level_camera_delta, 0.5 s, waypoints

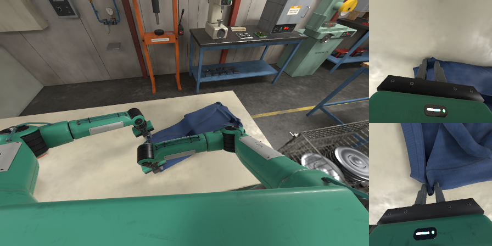R -139 684 220, 8 100 5, 89 -9 45, 21. L -232 683 424, 8 100 4, 89 -9 46, 20. Base. Head -3 52. Camera 1499, 0 79 62, 100 0 0

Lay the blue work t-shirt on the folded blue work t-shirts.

R504502502499500500493 L504502502500500500495 B500500500 E500500
